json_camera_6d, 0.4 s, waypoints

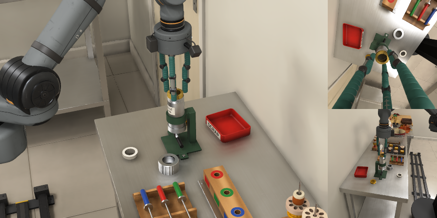R 32 -53 1542, 5 82 56, -13 57 -81, 44. Camera 1031, -5 -82 -57
{"arm": {"position": [0.032, -0.053, 1.542], "rotation": [0.990, 0.039, -0.136, -0.134, 0.565, -0.814], "gripper": 0.044}}

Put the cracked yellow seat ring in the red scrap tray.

{"arm": {"position": [0.032, -0.079, 1.524], "rotation": [0.989, 0.040, -0.141, -0.139, 0.566, -0.812], "gripper": 0.036}}
